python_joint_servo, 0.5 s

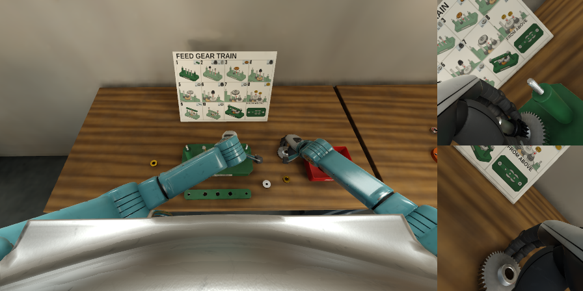R joints 12 37 -38 84 14 -41 41, 441 -295 15, 0 0 -100, 100 0 0, 61, tips 15 8 125, 24 84 126, 7 85 125. L joints 26 -2 -62 81 -12 -77 64, 411 -49 88, 0 0 -100, -100 0 0, 21, tips 15 -28 124, 24 -63 125, 5 -65 125. Torso joints 517. Base. Camera 86 -1 697, 50 -1 -87, -1 -100 0
right.servo_j([0.213, 0.651, -0.669, 1.462, 0.240, -0.719, 0.707])
right.gripper.move(0.061)
right.move_thumb(0.015, 0.008, 0.125)
right.move_index(0.024, 0.084, 0.126)
right.move_middle(0.007, 0.085, 0.125)
left.servo_j([0.449, -0.030, -1.082, 1.412, -0.212, -1.344, 1.117])
left.gripper.move(0.021)
left.move_thumb(0.015, -0.028, 0.124)
left.move_index(0.024, -0.063, 0.125)
left.move_middle(0.005, -0.065, 0.125)
torso.move(0.517)
base.move(0.000, 0.000, 0.000)

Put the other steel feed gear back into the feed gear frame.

right.servo_j([0.211, 0.676, -0.660, 1.523, 0.257, -0.765, 0.709])
right.gripper.move(0.043)
right.move_thumb(0.016, 0.030, 0.122)
right.move_index(0.023, 0.072, 0.125)
right.move_middle(0.006, 0.071, 0.123)
left.servo_j([0.448, -0.030, -1.082, 1.411, -0.212, -1.342, 1.118])
left.gripper.move(0.008)
left.move_thumb(0.015, -0.027, 0.124)
left.move_index(0.024, -0.064, 0.125)
left.move_middle(0.005, -0.066, 0.125)
